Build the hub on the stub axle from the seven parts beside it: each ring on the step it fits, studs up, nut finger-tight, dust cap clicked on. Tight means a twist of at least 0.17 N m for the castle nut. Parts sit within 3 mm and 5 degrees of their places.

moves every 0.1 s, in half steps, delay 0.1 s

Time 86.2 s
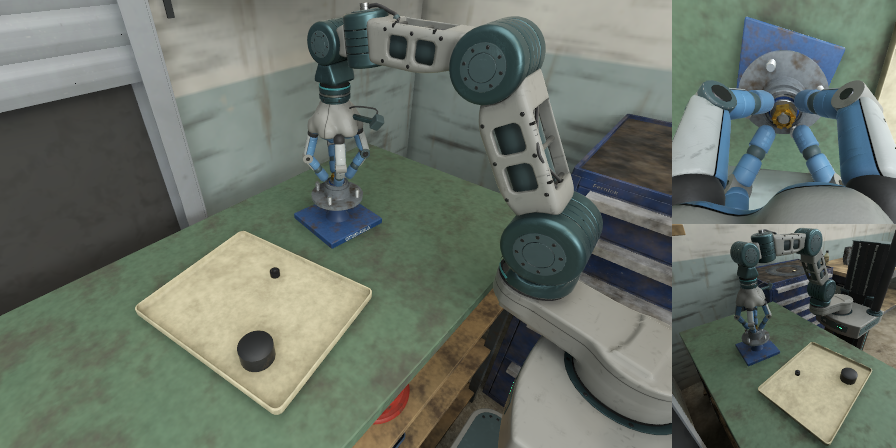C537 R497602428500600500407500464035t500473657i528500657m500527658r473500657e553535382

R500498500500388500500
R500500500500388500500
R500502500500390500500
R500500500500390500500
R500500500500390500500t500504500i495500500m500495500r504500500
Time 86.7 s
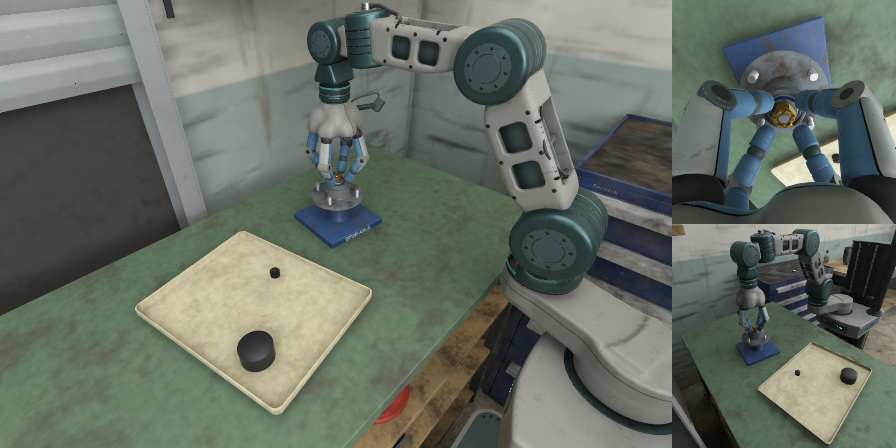C537 R497602428500600500482500402035t500473657i528500657m500527658r473500657e554536384

R502500501500390500500
R502500501500396500500i495500500m500495500r504500500
R500500500500434500500t500504500i495500500m500495500r504500500
Ri495500500m500495500r504500500
Rt500504500i495500500m500495500r504500500
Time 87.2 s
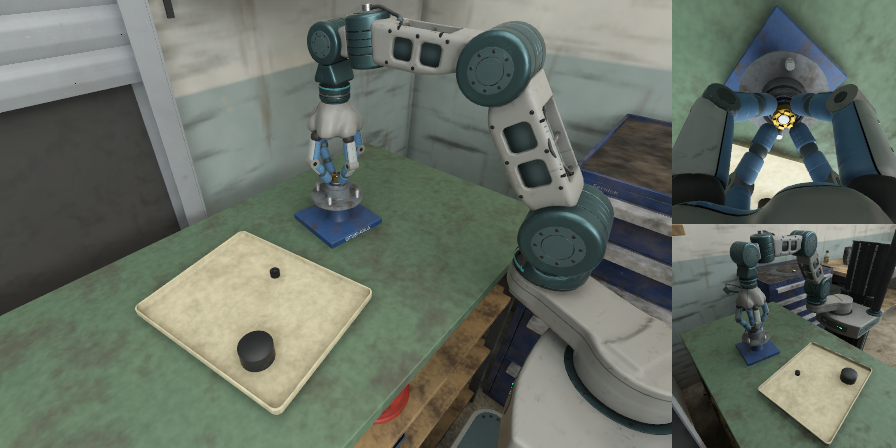C537 R497602428501600500559500419024t500478657i521500657m500521658r478500657e555537385

Rt500499500i498500500m500500499r504500500
R500500500500508500500i500500499r504500500
R500500500500546500500t500503499i495500498m500493498r503500499
R500500500500586500500t500509497i487500494m500485494r511500494
R500500500500606500500t500513494i480500490m500479490r517500490
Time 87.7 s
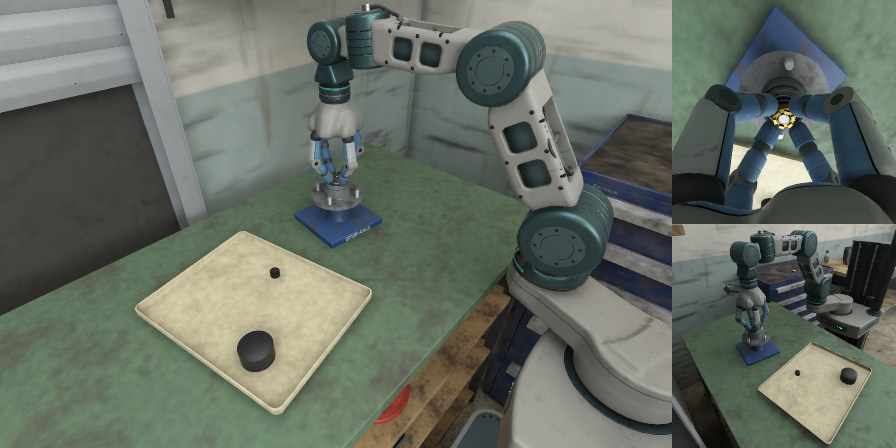C537 R497602428500600500539500408022t500479657i519500657m500520658r481500658e555536385

R500500500500610500500t500514493i478500488m500477487r520500488
R500500500500612500500
R500498500500612500500
R500498500500610500500
R500498500500610500500r519500490
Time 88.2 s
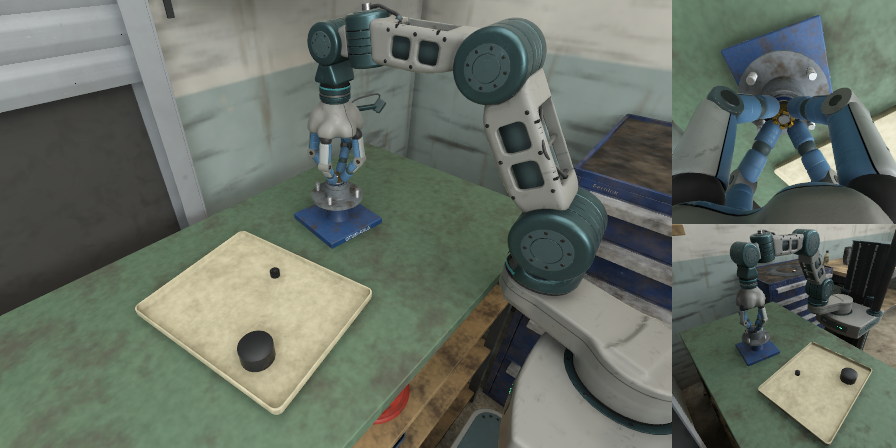C537 R497602428500600500442500419019t500480657i518500657m500519658r482500657e553535382

R500498500500610500500
R500498500501610498500
R500498500501612498500
R500498500500612500500
R500498500500610500500
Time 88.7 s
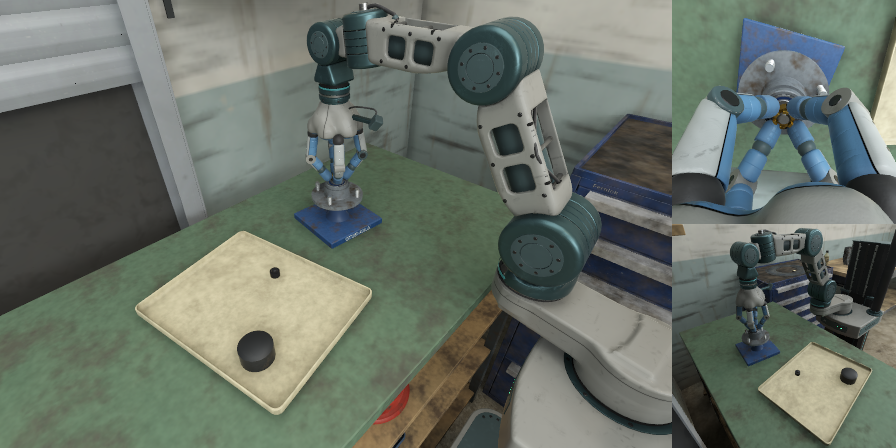C537 R497602428500600500400500508019t500480657i518500657m500519657r482500657e551535380

R501498498500610500500e496500494
R501498498500610500500
R501498498500610500500
R501498498500610500500
R501498498500610500500
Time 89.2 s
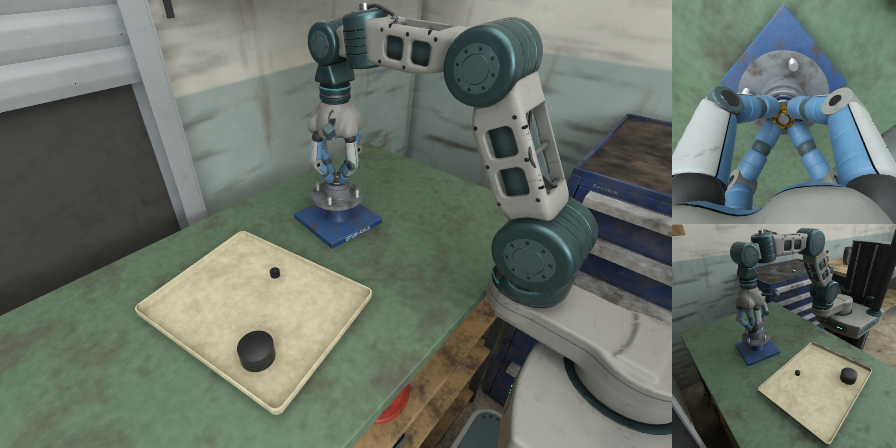C537 R497602428500600500455500589019t500480657i518500657m500519658r482500657e549535378

R499498497500610500500
R498498499500610500500
R498498499500610500500
R498498499500610500500
R498498499500610500500
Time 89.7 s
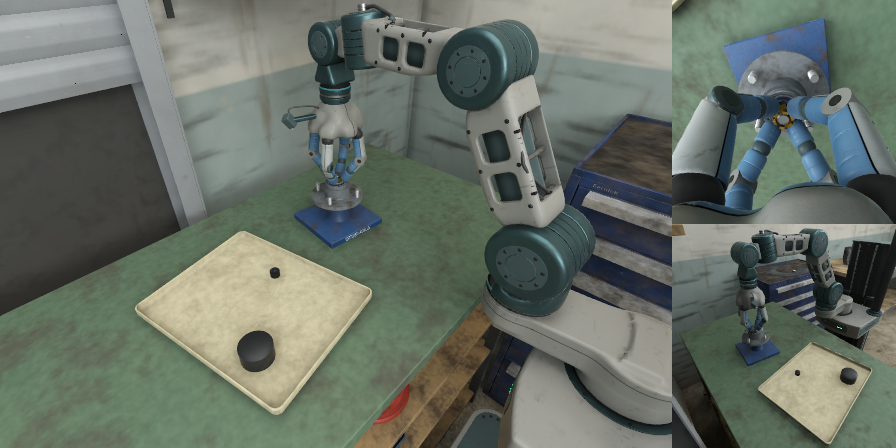C537 R498602428500600500553500585019t500480657i518500657m500519658r482500657e546535375

R498496499500612500500
R498496499500612500500m499477487r518500490
R498496499502610501500t500510496i484500492m499482491r514500493
R498496499502610501500t500503499i495500498m500494498r505500498
R498496499500602500500t500499500i501500500m500501500r499500500
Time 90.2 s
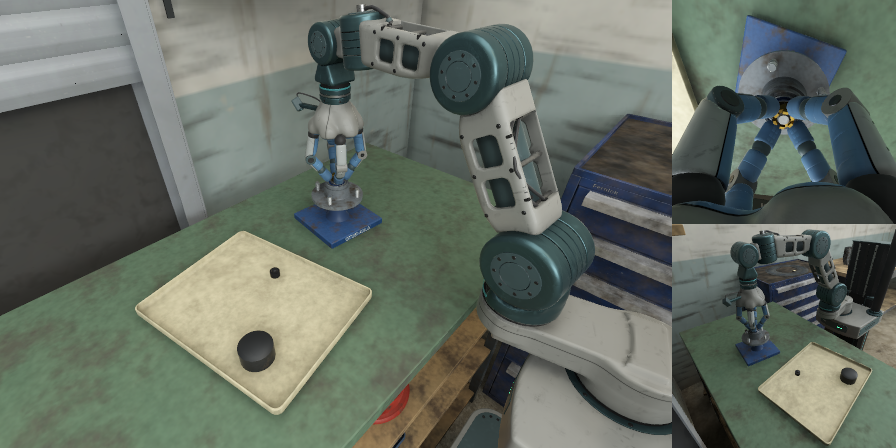C537 R498602428500600500600500499020t500480657i518500657m500519658r482500657e544536373

R498498499500564500500t500497500i503500500m500503500r497500500
R500498500500516500500t500495499i504500499m500504499r495500499
R500500500500460500500t500494500i507500499m500507499r492500500
R500500500500416500500t500496500i507500499m500505499r494500500
R500500500500394500500t500498501i504500501m500503500
